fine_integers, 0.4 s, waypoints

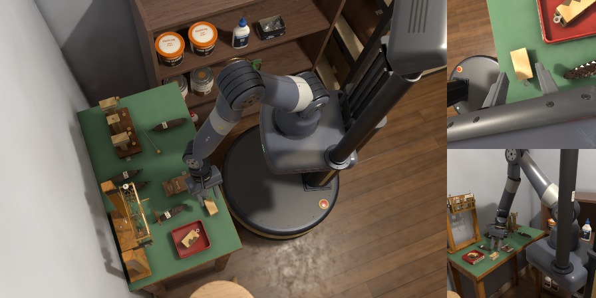R 377 239 821, -15 39 -91, 93 37 0, 46. Camera 419 605 2236, -7 -36 -93, -100 9 4
37667,23894,82127,-15520,-22849,-3438,4642

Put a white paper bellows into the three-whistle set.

37028,25735,77662,-15430,-22902,-3419,4567
